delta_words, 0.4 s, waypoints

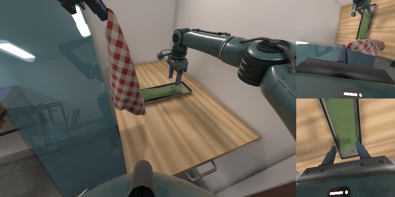R 138 337 528, -1 100 2, -33 -2 94, 61. L -101 27 316, 14 66 74, 24 70 -67, 4. Base. Head -2 42. Camera 1251, 0 67 74, 100 0 0

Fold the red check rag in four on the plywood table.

R right 0 L right 1 near 4 tipaway 0 open 2 B500500500
